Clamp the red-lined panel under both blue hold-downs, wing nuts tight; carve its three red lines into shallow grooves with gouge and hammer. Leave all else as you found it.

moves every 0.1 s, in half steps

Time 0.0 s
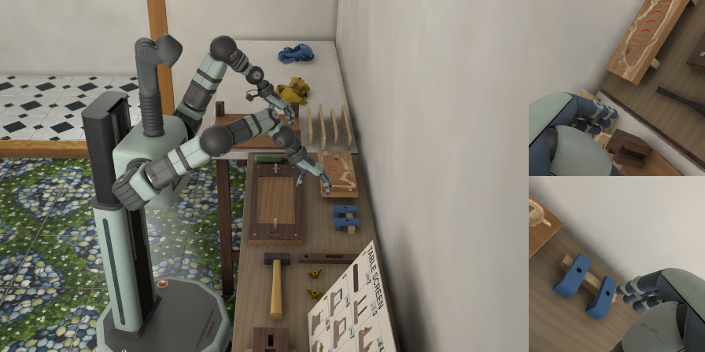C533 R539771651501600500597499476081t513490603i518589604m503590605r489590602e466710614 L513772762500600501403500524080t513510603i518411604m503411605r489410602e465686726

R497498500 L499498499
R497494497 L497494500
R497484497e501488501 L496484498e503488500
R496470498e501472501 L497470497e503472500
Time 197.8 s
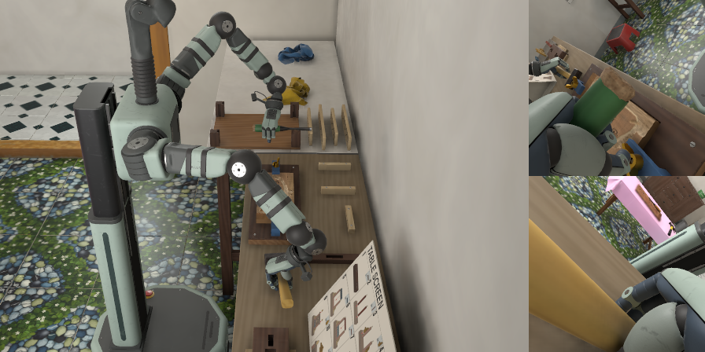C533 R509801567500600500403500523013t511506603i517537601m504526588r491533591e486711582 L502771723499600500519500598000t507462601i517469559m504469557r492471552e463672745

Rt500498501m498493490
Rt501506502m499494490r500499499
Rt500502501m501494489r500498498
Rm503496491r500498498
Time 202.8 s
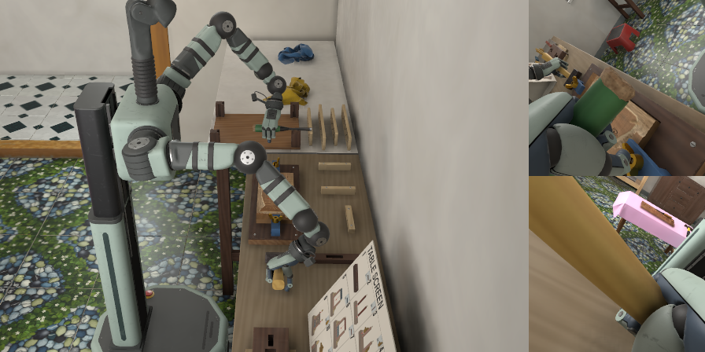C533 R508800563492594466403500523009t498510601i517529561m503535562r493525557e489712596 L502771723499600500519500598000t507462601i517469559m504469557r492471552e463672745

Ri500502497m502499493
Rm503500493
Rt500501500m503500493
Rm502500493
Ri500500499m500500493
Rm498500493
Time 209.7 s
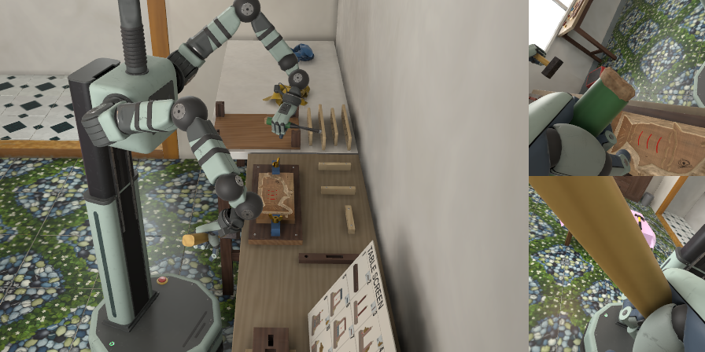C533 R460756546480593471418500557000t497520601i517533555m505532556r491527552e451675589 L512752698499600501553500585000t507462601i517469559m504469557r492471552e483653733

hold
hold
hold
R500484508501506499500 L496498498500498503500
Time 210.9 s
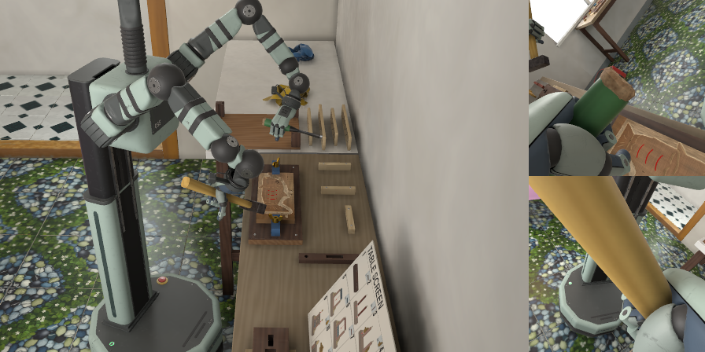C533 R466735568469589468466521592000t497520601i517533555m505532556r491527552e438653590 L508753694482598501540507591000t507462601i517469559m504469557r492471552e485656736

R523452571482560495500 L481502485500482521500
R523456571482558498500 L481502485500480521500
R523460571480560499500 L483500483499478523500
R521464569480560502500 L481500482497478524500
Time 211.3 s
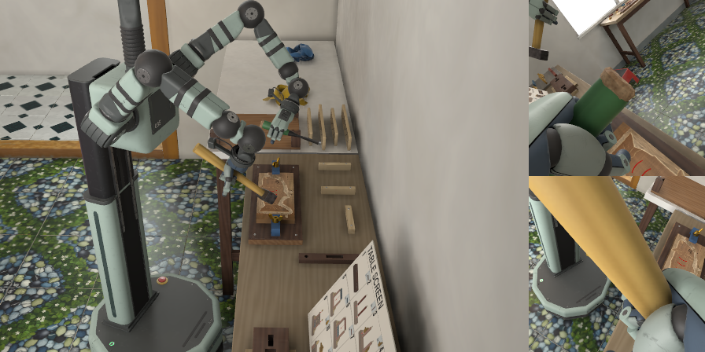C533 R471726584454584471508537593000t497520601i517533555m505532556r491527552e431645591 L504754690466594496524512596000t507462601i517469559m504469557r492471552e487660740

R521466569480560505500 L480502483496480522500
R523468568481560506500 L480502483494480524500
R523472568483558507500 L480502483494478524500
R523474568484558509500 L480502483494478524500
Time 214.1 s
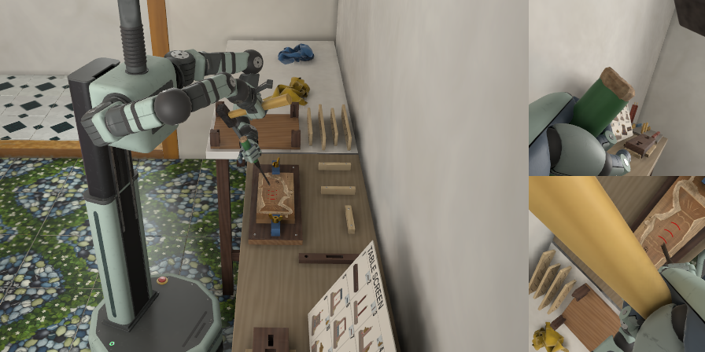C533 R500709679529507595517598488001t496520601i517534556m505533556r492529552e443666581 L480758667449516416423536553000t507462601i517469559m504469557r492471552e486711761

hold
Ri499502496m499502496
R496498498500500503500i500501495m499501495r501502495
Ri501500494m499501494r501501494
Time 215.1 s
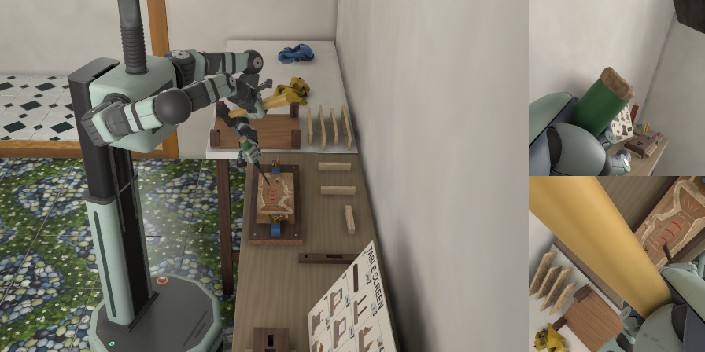C533 R500709679530507595518598487001t496520601i517533555m504533555r493529551e443666581 L480758667449516415423536553000t507462601i517469559m504469557r492471552e486712761

hold
R496498498
hold
R504514496495504507500 L497504500501502499500
R520540493489510515500 L497512497501506499500
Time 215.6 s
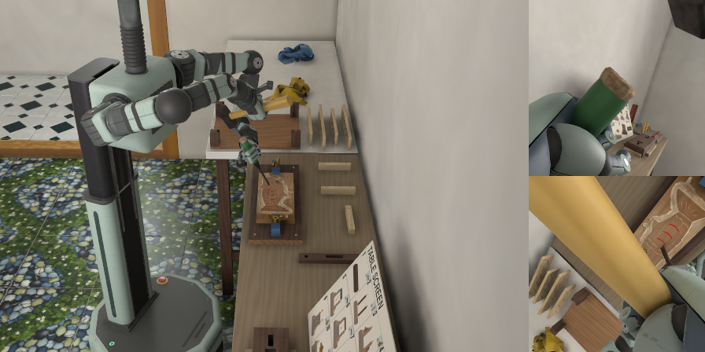C533 R501712679532509594516598485001t496520601i517533555m504533555r493529551e443667581 L480759667448517416424536554000t507462601i517469559m504469557r492471552e486712761

R529556490486514518500 L497516497501506499500
R529554490486514518500 L500512497501506499500
R517536493491510514500 L500508497
R503512495 L496508498
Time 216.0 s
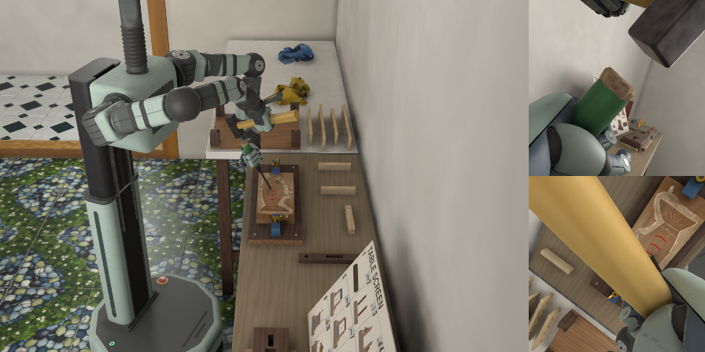C533 R507723677538520590505597477001t496520601i517533555m504533555r493529551e448668587 L480762667446517418426536557000t507462601i517469559m504469557r492471552e487713759

R495498497497502505500 L494508500
hold
hold
hold
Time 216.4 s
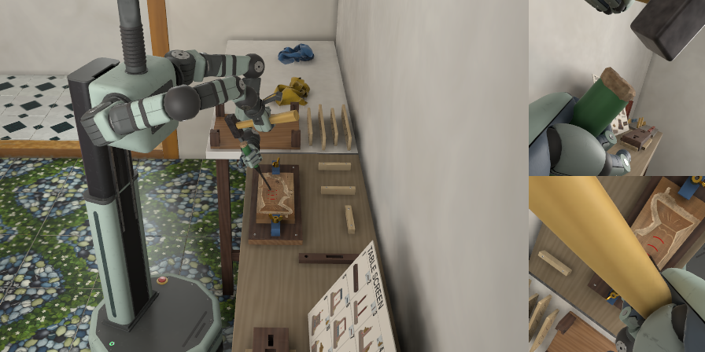C533 R507722677539521590505597475001t496520601i517533555m504533555r493529551e448668588 L480762667446518418426537557000t507462601i517469559m504469557r492471552e488714758

R499498499
hold
R486472499503500503500 L499500499499500501500
R467424500505500503500e476474482 L500498500
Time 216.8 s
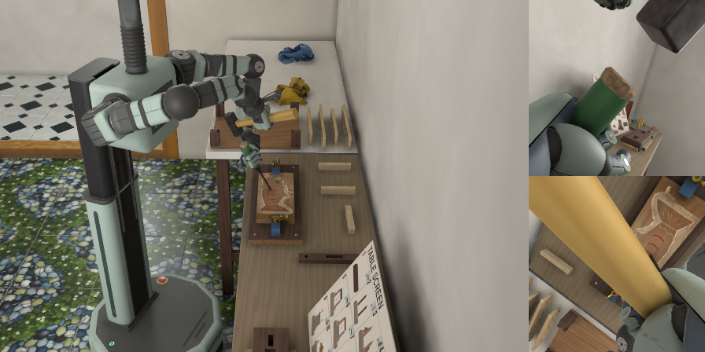C533 R506718677539519590505597477001t496520601i517533555m504533555r493529552e447667588 L480762667446517418426537556000t507462601i517469559m504469557r492471552e488714758

R496486498505500503500i500503498m501502498r499503498 L500498500500500503500
R568650498503500503500r498503498
R562638498i500503498m502503497
R467424500 L507500499499500501500
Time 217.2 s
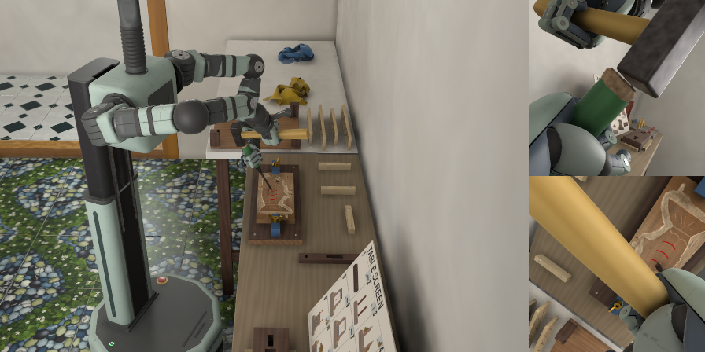C533 R513732677539518590503598479001t497520601i517534556m505534555r491531552e452678589 L481762667446517418426536556000t507462601i517469559m504469557r492471552e487714758

R414312496t500502500i500501496m501502496r500502496 L497494500
R429378502i501501495m499501495r501501494 L486482499
R486486496 L493480498
R536550495i500501497m498500498r501502497 L513496496
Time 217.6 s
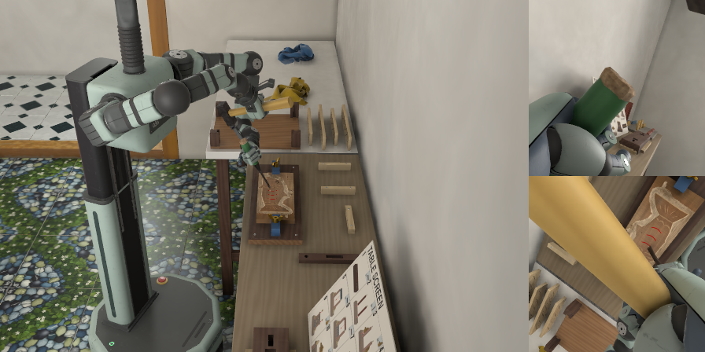C533 R503713677539518590506598479001t496520601i517534556m505534555r491530551e444663585 L480760667446517418426536556000t507462601i517469559m504469557r492471552e487713759

R548568494i500501496m498500497r501502497 L517510495
R529548496i500501495m498501496r502502496 L507514496
R503518497i500500494m499501494r502502495 L495508497
R489502499r502501494 L489502499
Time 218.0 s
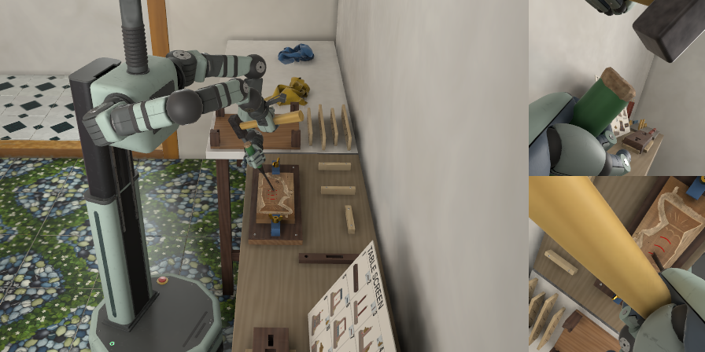C533 R510722677539517591506598479000t496520601i517534555m503533555r493530552e448669587 L482762666446516418425536556000t507462601i517469559m504469557r492471552e488714757

Ri500500494m501501494r501501493
hold
hold
hold
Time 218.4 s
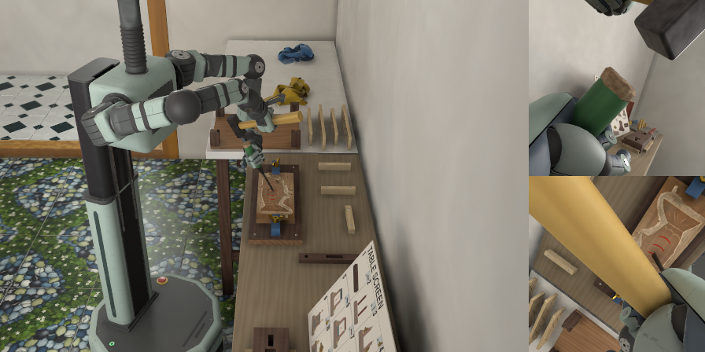C533 R509722677539517590506598479000t496520601i517533555m504533554r493529550e448670587 L482762666446516418426536556000t507462601i517469559m504469557r492471552e488714757

hold
R496494498
R497494497
hold
hold
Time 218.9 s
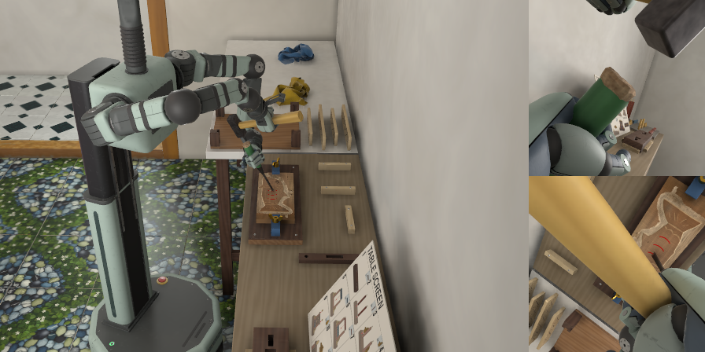C533 R509722677539517590506598479000t496520601i517533555m504532554r493529550e448670587 L482762666446517418426536556000t507462601i517469559m504469557r492471552e488714757

hold
R477472502496506504500 L490490501500502503500
R459446502493510504500 L484484503
R454442503493508504500 L480488505
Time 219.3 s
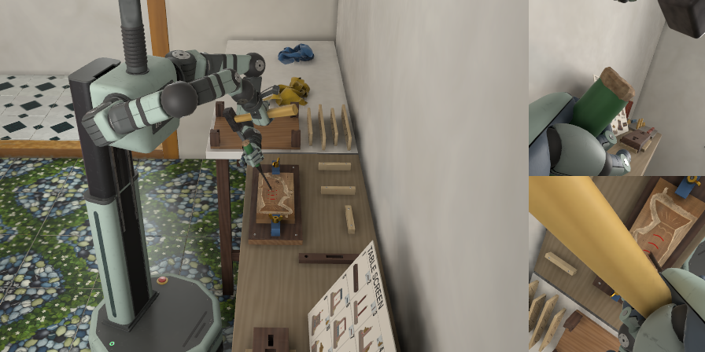C533 R505715677543520588505597476000t496520601i517533555m504532554r493529550e445665587 L481761667445516418426535557000t507462601i517469559m504469557r492471552e488713759

R460454501494506505500 L481498503
R477472499497504505500 L490506501
R503510497 L496510498
R561626496e558586518
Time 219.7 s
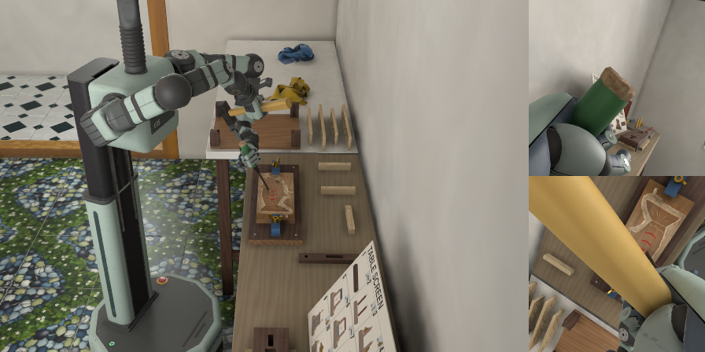C533 R503715677545522587504596474000t496521601i517533555m504532554r493529550e443660588 L479762667445516418426535557000t507462601i517469559m504469557r492471552e487714758

R594704497e583636530
R520550498i500503499m500503500r498504501
R425342497t500502500m500504501r497505503 L501498499
R418328498499502499500t500503500i500504500m500505502r497505502 L496492498
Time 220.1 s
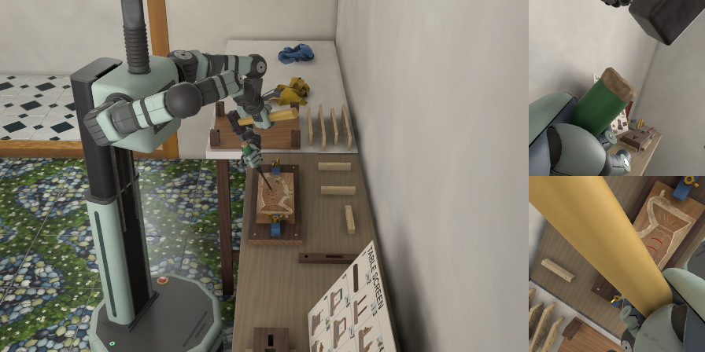C533 R504714677545522587504597474001t496521601i517535556m504534556r491531553e447665588 L480762667445517418426536557000t507462601i517469559m504469557r492471552e488714758

R460426498i500503499m500504499 L500488497
R503490495i501502497m501502497r500502496 L509496495
R526522496i501500495m501500494r502501494 L514510495
R568630495 L506510498
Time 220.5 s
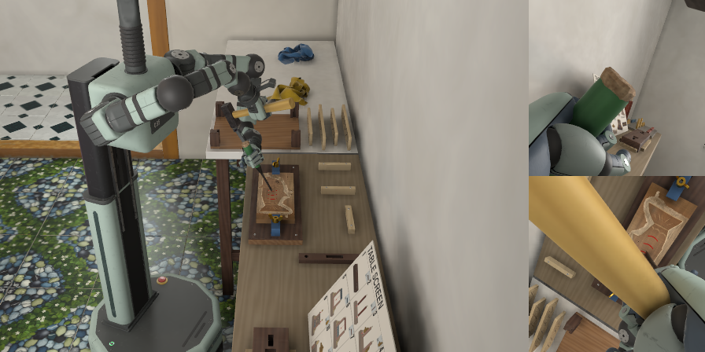C533 R506715676545522586503596473000t496523601i518535556m505535556r491532553e444661588 L481762666445516418426536557000t507462601i517469559m504469557r492471552e488714757

R590702495
R514544498i500501496m499499497r500501495
R424340498i499501495m498500497r500501494
R415328501t500501500i499501495m498501496r500501494 L492492500
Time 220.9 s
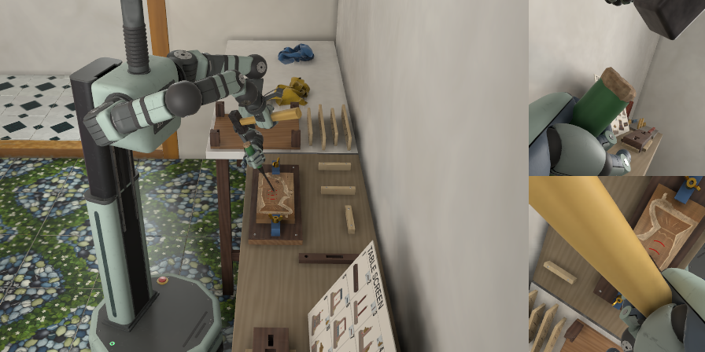C533 R506714676545522587504596474000t496523601i517534555m504533555r492530551e447665589 L482762666445517418426536557000t507462601i517469559m504470557r492471552e488714757

R456428502i499501495r500501493 L494486500
Ri499501495m500502496r501502495 L504496499
R521524497i500501495m502503497r501502496 L509510498
R567630497e556588515 L503510497
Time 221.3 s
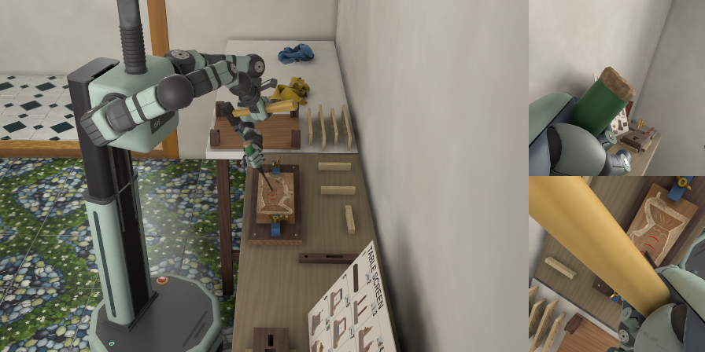C533 R507715677545522586503596473000t496524601i516533555m504533554r492529549e444661589 L482762666445516418426535557000t507462601i517469559m504470557r492471552e488714757

R590700495e579638529
R513544496i501503498m500502499r499504500e517530504
R424340498t500502500i502503499m499503499r499504501e441398475 L499496501
R416326502t500502500i502503500r499504501e437398481 L493492501
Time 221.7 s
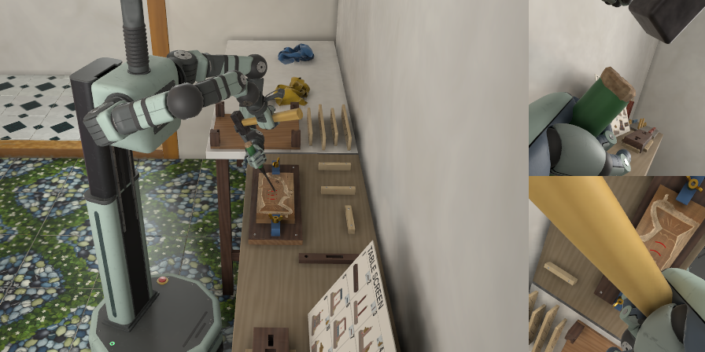C533 R507714676545522587504596474000t496524601i518534556m504534555r491531553e447666589 L483762666445517418426535557000t507462601i517469559m504470557r492471552e488714757

R456426502i501503499m499502497r500502497e475460499 L496488501
R500490497i500502497m500502496r500502495e498496504 L504496499
R523520498i500501495m500501495r500501494 L510508499
R567628497 L503510497
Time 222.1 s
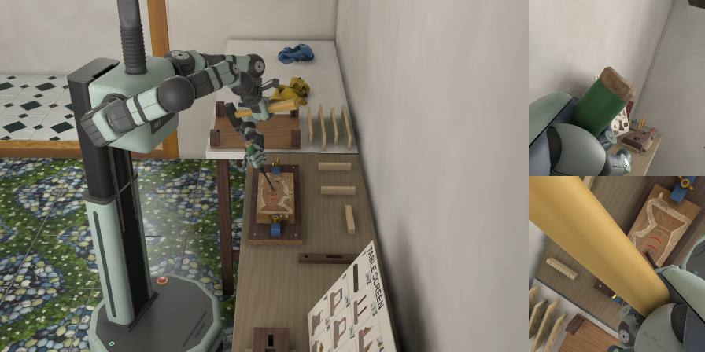C533 R508715677545522586503596473000t496526601i518535556m504534554r491532551e445662589 L484762667445516418426535557000t507462601i517469559m504470557r492471552e488714757

R590702495
R511544498i499501497m501500499r500500497
R424340498t500502500i499502496r501501496 L499496501
R418326501i499501495m502502499r501502496 L494492502
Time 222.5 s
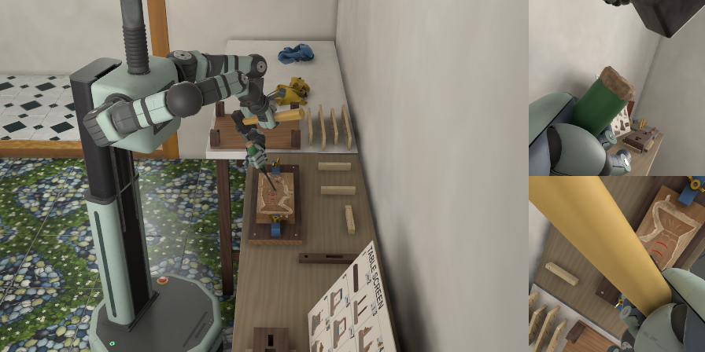C533 R508714676545522587504596474000t495526601i517534556m505533555r492531551e447666590 L484762666445517418426535557000t507462601i517469559m504470557r492471552e488714758

R457428503m501503498r502501493 L497488503
R500490500m501503498 L506498500
R521520500i500501495m499502497r500502494 L510510499
R564622497
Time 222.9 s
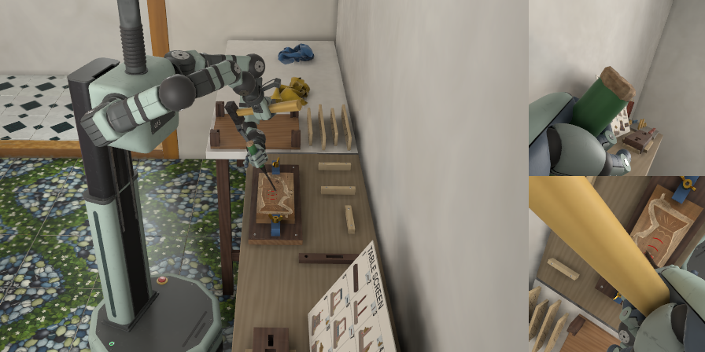C533 R510715677545522586503596473000t495527601i516533555m505533555r492530550e445662590 L485762667445516418426535557000t507462601i517469559m504470557r492471552e488714757

R590704495 L496500498
R520562495
R425346497t500502500i501503498m500501498r499504500e446414470
R409318500i502503500r499505502e438402472 L490494501
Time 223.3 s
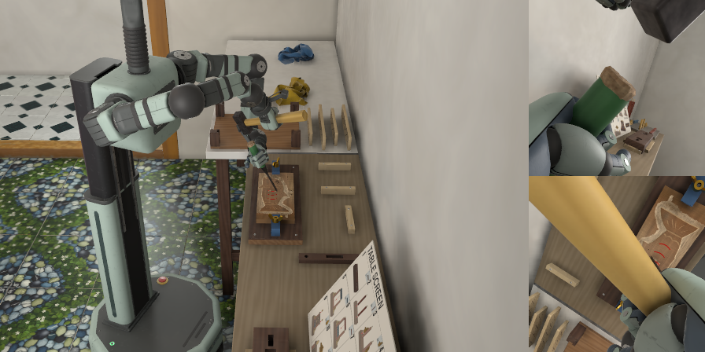C533 R510714677545521587504596474000t495527601i517533555m505534555r492531551e448667590 L485762667445516418426535557000t507462601i517469559m504470557r492471552e488714758

R448418501i502504500m500501497r499504501e471456494 L491488502
R494488500t500503500m500501496r499503499 L501496499
R518514500m500501495r500501495 L509510498
R558612496i500501496m500501494r500501494
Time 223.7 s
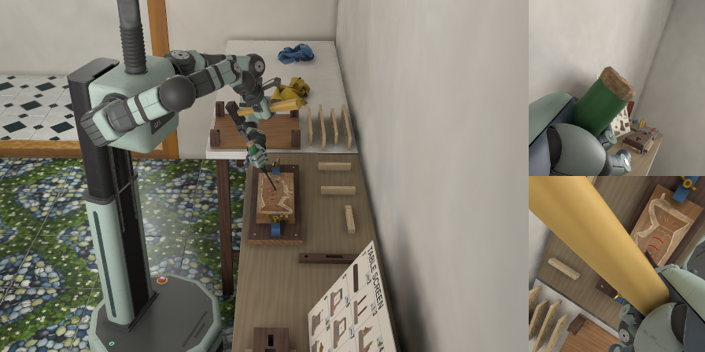C533 R510714677545522586503596473000t494528601i518535557m505534555r491532553e445662590 L485762667445516418426535557000t507462601i517469559m504470557r492471552e488714757

R592708495
R531586496
R434366498i499501496m500501499r501500496 L497498500
R402310501t500502500i498501495m500503500r501501496 L487492501
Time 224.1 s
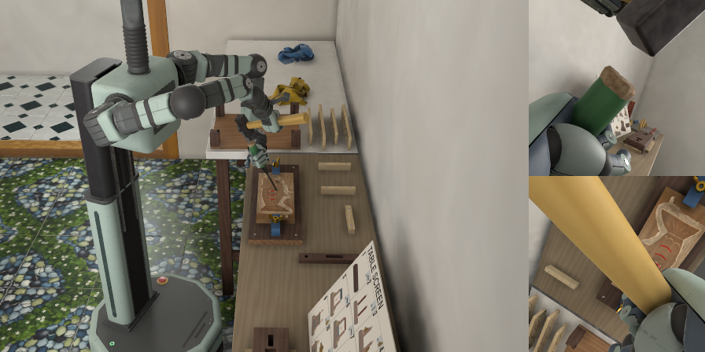C533 R511716677545522587504596474000t494529601i517534555m505533554r492532552e449668591 L485762667445516418426535557000t507462601i517469559m505470557r492471552e488714758

R432402505m500503500 L483482502
R482504500i499501495m500504499r501501494 L480486502
R504558502m500503498 L476500500
R507564499i501501496m500502497 L479510500
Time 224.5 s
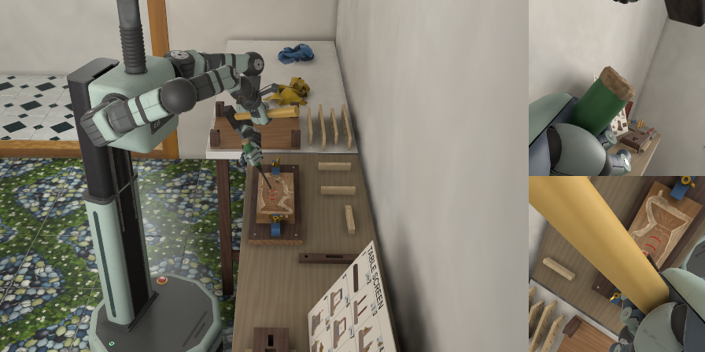C533 R506719677545523586503596473000t494530601i516533555m504534555r492531550e446664590 L481761667445516418425535557000t507462601i517469559m504470557r492471552e487713759

R503540497 L484512501
R496514498 L489508499
hold
hold
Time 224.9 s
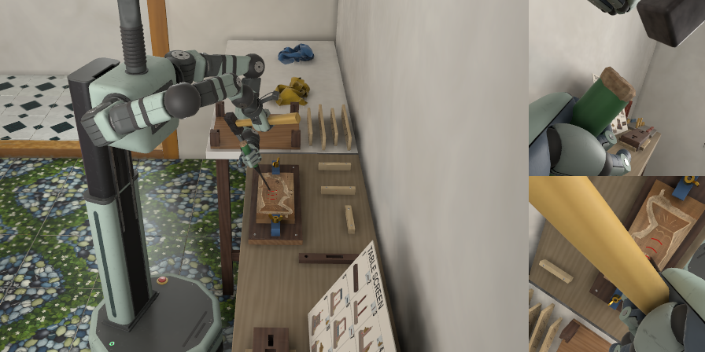C533 R507723677545522586504596473000t494529601i517533555m504534555r492531550e448667589 L479762667445516418426536557000t507462601i517469559m504470557r492471552e488714758

hold
hold
hold
R470456497483508505500 L492496500506502500500
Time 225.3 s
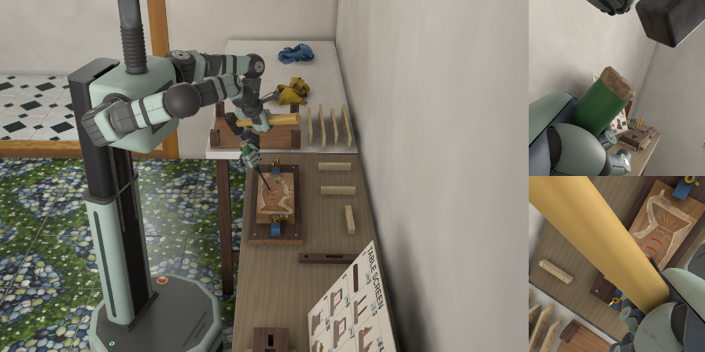C533 R507723677546524586503596472000t494529601i517533555m504534555r492531550e448667590 L479762667445517418426535557000t507462601i517469559m504470557r492471552e488714758

R449422494467516505500 L490492501508504500500
R456436499474512504500 L489496502504504502500e497490508
R487496501 L491504502501502501500
R558626496e564582518 L500506497
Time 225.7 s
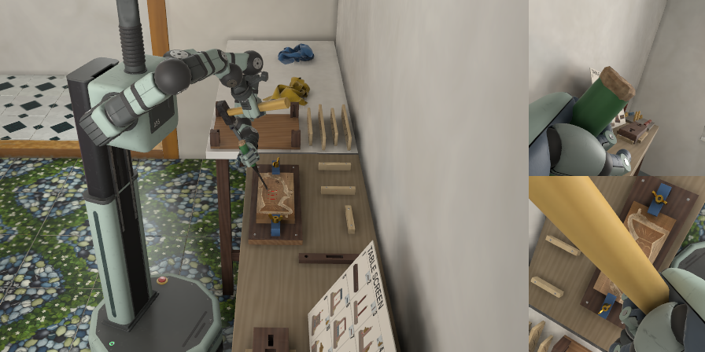C533 R502717677551535578501591458000t494529601i517533555m504534555r492530550e443654597 L477762668443519420427533560000t507462601i517469559m504470557r492471552e487712760

R598706493
R523548493
R427338496i500503498m500500498r499503500
R415326498t500502500m500499497r498504501 L491492502
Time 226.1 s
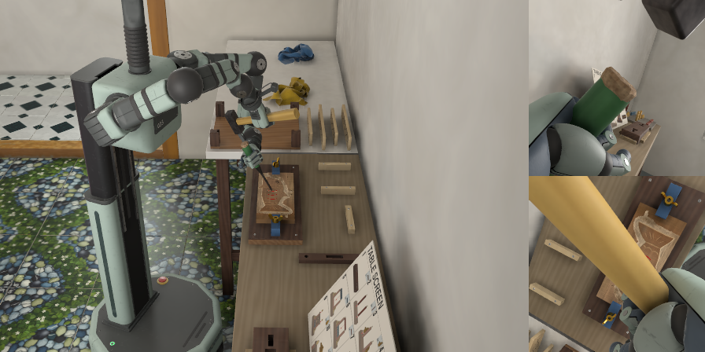C533 R504716676551535578500591459000t494530601i517533555m504534555r492531551e446659597 L480763667443520420427533560000t507462601i517469559m504470557r492471552e487712759

R458426498i501503499m500499496r498504500 L496486498
R503488495m500500495r498503499 L509496495
R526522496m501501495r499502496 L512510495
R568630495i501502497r500501494 L506510498
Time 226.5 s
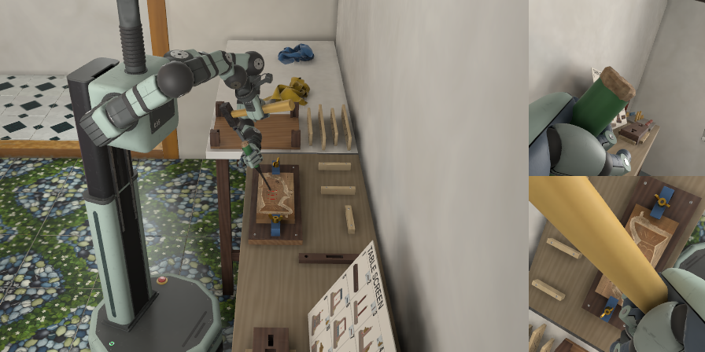C533 R506718676551535578500591459000t494531601i517534556m505533554r490532552e444656596 L480762667443519420427533560000t507462601i517469559m504470557r492471552e488712759

R588700497
R510540499
R422338497t500502500i499502497m499502500r501501498
R418326498i498502496m499504501r502501497 L493492501
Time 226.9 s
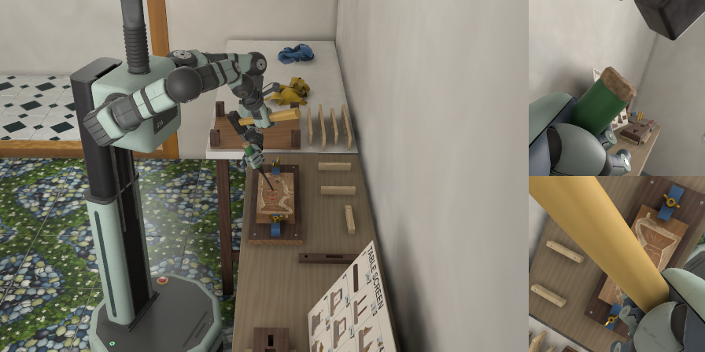C533 R506716676551535578501591459000t493532601i517534556m505533554r491532551e446659597 L481763667443520420427533560000t507462601i517469559m504470557r492471552e488712759

R462428499i498502496m498504501r503501494 L497488500
Ri498501495m499504500r503502494 L509496498
R523522498i499501495m499503498 L511510498
R565630498i501500494m501502495r500501494 L503510497
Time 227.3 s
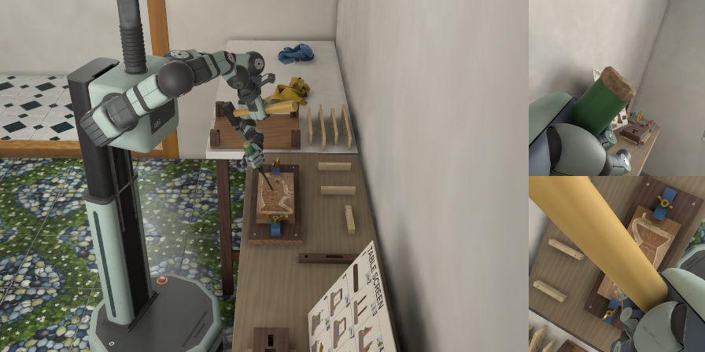C533 R507718676551535578500591459000t494532601i515533555m503535556r493531551e444655597 L482762667443519420427533560000t507462601i517469559m504470557r492471552e488712758

R588700497e585634529 L496502498
R513542496e520534501
R422338497i501503499m501499498r498502499
R415328498t500502500i502504501r497504501 L493492501
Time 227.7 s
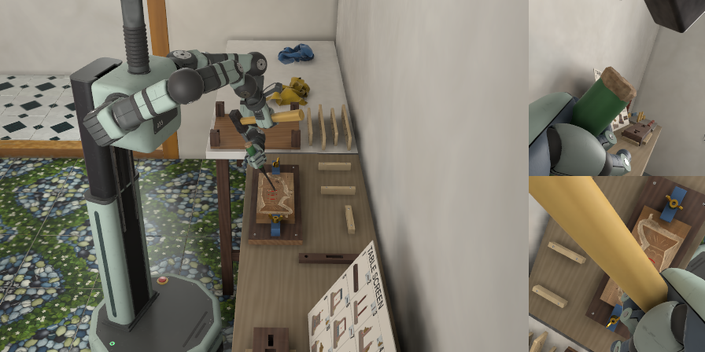C533 R507716675551535578501591459000t493532601i517532555m505534555r492530551e447660597 L483763667443520420427533560000t507462601i517469559m504470557r492471552e488712758

R455428500i502505502m501499497r497503499 L493488501
R499488499i501505501m500500495 L503496500
R523520498m500501494r499501495 L510508499
R567630497i499502497m499501495r501501494 L504510499
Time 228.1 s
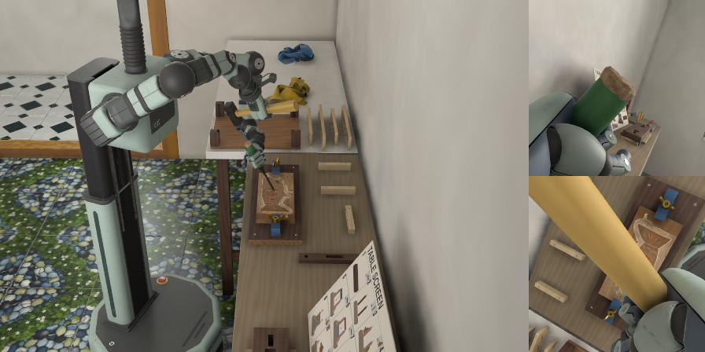C533 R508717676551536578500591458000t493532602i518536558m505533554r490532552e444656597 L483762667443519420427533560000t507462601i517468559m504470557r492471552e488712758

R588702497
R511544498
R422338497 L499496499
R416326499i501500494m500502500r501502499 L493490501
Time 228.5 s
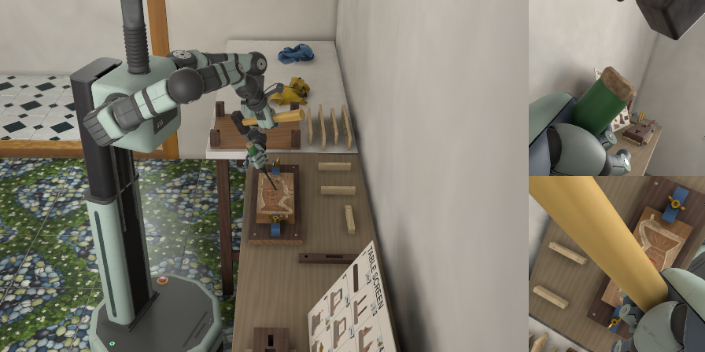C533 R508716676551535578501591459000t493532601i517535557m504533554r491531551e447660598 L484763667443520420427533560000t507462601i517469559m504470557r492471552e488712758

R457424503i501500494m501503499r502502496 L494486502
Rm501504499r502502496 L504498502
R521522500i501500494r502501494 L511510501
R567630497i500500494m500503498 L504510499
